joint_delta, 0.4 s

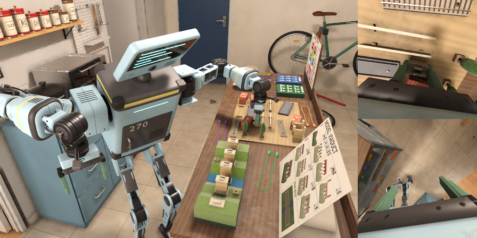R joints 9 122 26 116 120 -81 36, 411 -369 216, 0 0 -100, 0 -100 0, 110. L joints 114 114 -94 113 89 -84 35, 257 606 46, 0 0 -100, 59 -80 0, 46. Torso joints 404. Base. Camera 1127 -441 788, -75 45 -48, 54 84 -5

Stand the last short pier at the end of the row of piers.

R496500499500498503500500 L542485616512546349529490 T502 B500500500
